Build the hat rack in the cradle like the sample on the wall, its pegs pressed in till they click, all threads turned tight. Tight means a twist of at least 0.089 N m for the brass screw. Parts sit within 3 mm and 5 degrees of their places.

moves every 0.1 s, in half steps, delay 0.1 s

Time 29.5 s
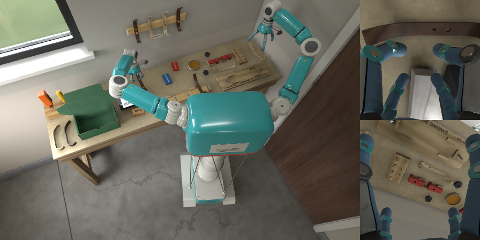C561 R623759532500600500400500493126t500427623i572500623m500572623r428500623e664720473 L429822508500600499594500466047t500530623i530500623m500470623r470500623e423753437

hold
hold
hold
L516508503t500498499i496500499m500504499r504500499
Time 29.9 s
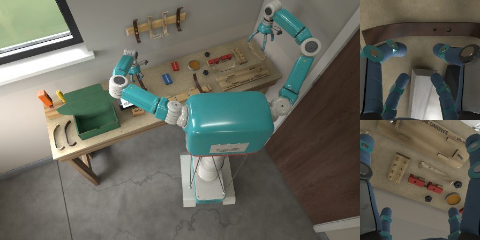C561 R623759532500600500400500493126t500427623i572500623m500572623r428500623e664720473 L429822508500600499594500466047t500530623i530500623m500470623r470500623e423753437

L530520507t500490497i486500495m500514495r514500495
L527532514t500497500i494500499m500505499r506500499
L513538521t500490497i486500495m500514495r514500495
L501536522t500505502i507500503m500493503r493500503
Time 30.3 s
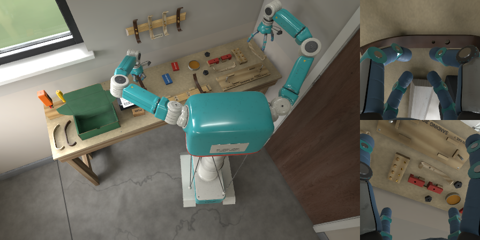C561 R623759532500600500400500493126t500427623i572500623m500572623r428500623e664720473 L433827510500600499594500466033t500524621i522500620m500478620r478500620e424755440

L494528519
L496524509i510500503
L499522502
L499520497r498500500
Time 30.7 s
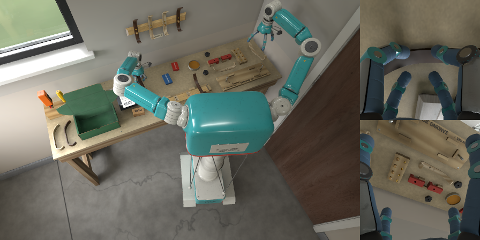C561 R623759532500600500400500493126t500427623i572500623m500572623r428500623e664720473 L433834514500600499594500466042t500528623i527500623m500473623r473500623e426760445

L501516498
L501508498
hold
hold
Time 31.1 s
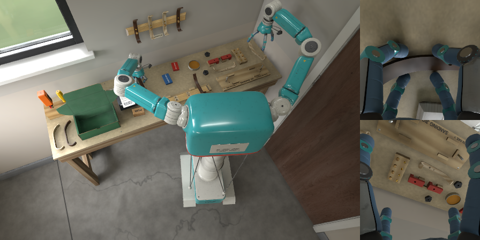C561 R623758531500600500400500493126t500427623i572500623m500572623r428500623e664720473 L433838514500600500594500466044t500529623i528500623m500472623r471500623e426761445

Lt500496500i496500500m500504500r504500500
Lt500495500m500505500r505500500
Lt500495500i496500500
Lt500495500i496500500m500505500r505500500
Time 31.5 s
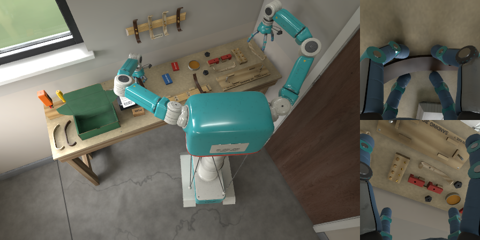C561 R623759531500600500400500493126t500427623i572500623m500572623r428500623e664720473 L433838514500600500594500466039t500526623i526500623m500474623r474500623e426761445

Lt500493498i491500497m500510497r509500497
Lt500479489i471500484m500529483r529500483
Lt500470478i459500467m500541466r540500467
Lt500474482i462500470m500538470r538500470
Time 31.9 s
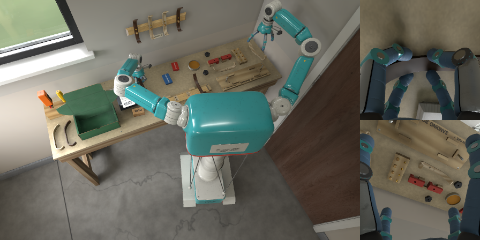C561 R623759532500600500400500493126t500427623i572500623m500572623r428500623e664720473 L433838514500600500594500466027t500519622i521500622m500479622r480500622e426761445

L500496500t500476484i464500474m500535474r536500473
L500482500i465500475m500534475
L500464496t500477485i466500476m500534476r535500474
L505450485m500533476
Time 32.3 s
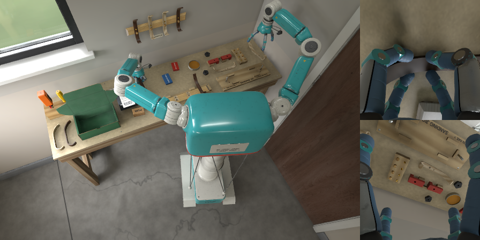C561 R623759532500600500400500493126t500427623i572500623m500572623r428500623e664720473 L433837514500600499594500466025t500519621i520500621m500480621r480500622e426761445

L511444474e491464476
L511430476i467500477m500533477r534500475
L511420481
L522424475t500478486
